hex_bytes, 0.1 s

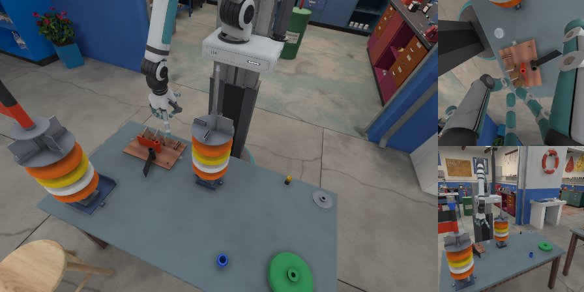R -185 592 706, 1 97 22, -100 -1 7, 18, tips 0 -17 146, 112 -37 129, 10 14 147, -10 14 146, -111 -36 131. Base. Camera 913, 6 74 67, 100 -8 0

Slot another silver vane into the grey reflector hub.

7B785992481880385FE21800800800800800800800800800800800800800800800800800800
